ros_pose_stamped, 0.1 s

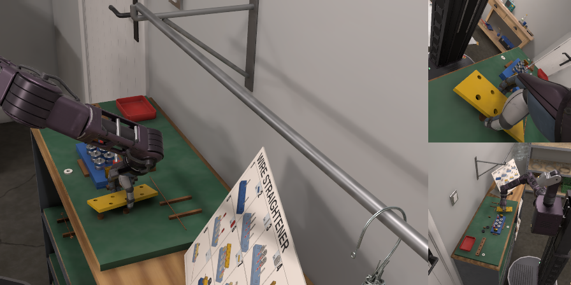R 373 -363 44, -1 1 -100, -11 99 1, 54, tips 13 5 104, 20 71 105, 6 72 105, -8 33 50, -18 33 45. Base. Camera -47 -1505 841, 44 76 -47, 87 -48 3
pose: {position: {x: 0.3726, y: -0.3632, z: 0.0438}, orientation: {x: 0.055, y: -0.998, z: -0.006, w: 0.002}}
gripper: {position: 0.0541}
thumb: {thumb_x: 0.0129, thumb_y: 0.0049, thumb_z: 0.1042}
index: {index_x: 0.0198, index_y: 0.0713, index_z: 0.1051}
middle: {middle_x: 0.0057, middle_y: 0.0719, middle_z: 0.1053}
ring: {ring_x: -0.0082, ring_y: 0.0334, ring_z: 0.0502}
little: {little_x: -0.0177, little_y: 0.0331, little_z: 0.0454}
base: {forward: 0.0000, left: 0.0000, turn_left: 0.000}

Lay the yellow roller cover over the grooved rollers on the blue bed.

pose: {position: {x: 0.3738, y: -0.3518, z: 0.0831}, orientation: {x: 0.003, y: -1.000, z: -0.006, w: 0.003}}
gripper: {position: 0.0395}
thumb: {thumb_x: 0.0136, thumb_y: 0.0271, thumb_z: 0.1020}
index: {index_x: 0.0188, index_y: 0.0592, index_z: 0.1041}
middle: {middle_x: 0.0054, middle_y: 0.0613, middle_z: 0.1037}
ring: {ring_x: -0.0082, ring_y: 0.0335, ring_z: 0.0487}
little: {little_x: -0.0177, little_y: 0.0332, little_z: 0.0439}
base: {forward: 0.0001, left: -0.0001, turn_left: 0.000}
